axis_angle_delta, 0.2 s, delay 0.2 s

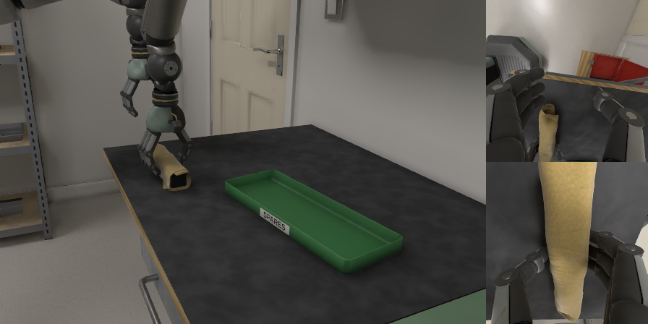R 463 -35 27, -2 1 -100, -100 1 2, 49, tips 0 -34 145, 23 32 147, 0 32 147, -23 32 147. L 514 254 96, 1 -1 -100, 100 -1 1, 64, tips 0 42 145, 23 -40 147, 0 -40 147, -23 -40 147. Base. Camera 111 -976 407, 48 80 -35, 86 -51 2

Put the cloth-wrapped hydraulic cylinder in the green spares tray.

right position: 0.0 0.0 0.0; gripper: 2.6; thumb: 0.0 1.0 0.0; index: 0.0 -0.8 0.0; middle: 0.0 -0.9 0.0; ring: 0.0 -1.0 0.0
left position: 0.0 0.0 0.0; gripper: 6.5; thumb: 0.0 0.0 0.0; index: 0.0 0.0 0.0; middle: 0.0 -0.1 0.0; ring: 0.0 0.0 0.0
base: 0.0 0.0 0.0
